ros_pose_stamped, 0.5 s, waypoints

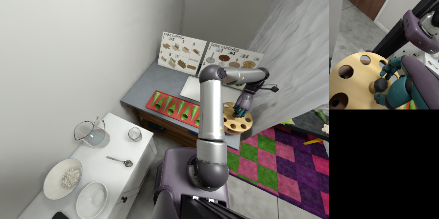R 431 -255 152, 0 -1 -100, -96 29 0, 38, tips 15 21 124, 24 73 125, 6 73 125, -10 40 62, -22 40 55. Base. Head 8 58. Camera 11 163 760, 52 7 -85, 14 -99 0
pose: {position: {x: 0.4315, y: -0.2547, z: 0.1523}, orientation: {x: 0.595, y: -0.803, z: 0.003, w: 0.001}}
gripper: {position: 0.0377}
thumb: {thumb_x: 0.0152, thumb_y: 0.0205, thumb_z: 0.1244}
index: {index_x: 0.0240, index_y: 0.0732, index_z: 0.1251}
middle: {middle_x: 0.0058, middle_y: 0.0732, middle_z: 0.1250}
ring: {ring_x: -0.0099, ring_y: 0.0402, ring_z: 0.0621}
little: {little_x: -0.0217, little_y: 0.0398, little_z: 0.0550}
base: {forward: 0.0000, left: 0.0000, turn_left: 0.000}
head: {pan: 0.141, tilt: 1.012}

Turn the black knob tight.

pose: {position: {x: 0.4312, y: -0.2550, z: 0.1527}, orientation: {x: 0.879, y: -0.478, z: 0.001, w: 0.000}}
thumb: {thumb_x: 0.0153, thumb_y: 0.0208, thumb_z: 0.1244}
index: {index_x: 0.0241, index_y: 0.0733, index_z: 0.1250}
middle: {middle_x: 0.0058, middle_y: 0.0732, middle_z: 0.1249}
ring: {ring_x: -0.0097, ring_y: 0.0400, ring_z: 0.0655}
little: {little_x: -0.0211, little_y: 0.0382, little_z: 0.0590}
base: {forward: 0.0000, left: -0.0001, turn_left: 0.000}
